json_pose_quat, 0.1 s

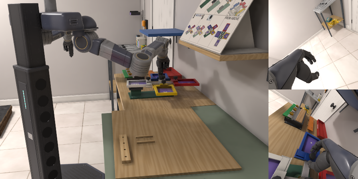R 552 -318 107, -1 0 -100, 85 53 -1, 29, tips 15 25 124, 24 69 125, 6 69 125, -10 41 60, -22 40 54. L 467 492 154, -1 0 -100, -58 -82 1, 34, tips 15 -22 124, 24 -71 125, 6 -71 125, -10 -41 66, -21 -39 60. Base. Camera -732 -1259 517, 71 64 -31, 67 -75 -2
{"right": {"position": [0.552, -0.318, 0.107], "rotation": [0.004, -0.487, -0.873, 0.004], "gripper": 0.029, "thumb": [0.015, 0.025, 0.124], "index": [0.024, 0.069, 0.125], "middle": [0.006, 0.069, 0.125], "ring": [-0.010, 0.041, 0.060], "little": [-0.022, 0.040, 0.054]}, "left": {"position": [0.467, 0.492, 0.154], "rotation": [0.003, 0.953, -0.302, -0.003], "gripper": 0.034, "thumb": [0.015, -0.022, 0.124], "index": [0.024, -0.071, 0.125], "middle": [0.006, -0.071, 0.125], "ring": [-0.010, -0.041, 0.066], "little": [-0.021, -0.039, 0.060]}, "base": [0.000, 0.000, 0.000]}

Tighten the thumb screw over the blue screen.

{"right": {"position": [0.553, -0.318, 0.107], "rotation": [0.002, -0.295, -0.956, 0.001], "gripper": 0.025, "thumb": [0.015, 0.028, 0.124], "index": [0.024, 0.065, 0.125], "middle": [0.007, 0.065, 0.125], "ring": [-0.010, 0.040, 0.066], "little": [-0.021, 0.039, 0.060]}}
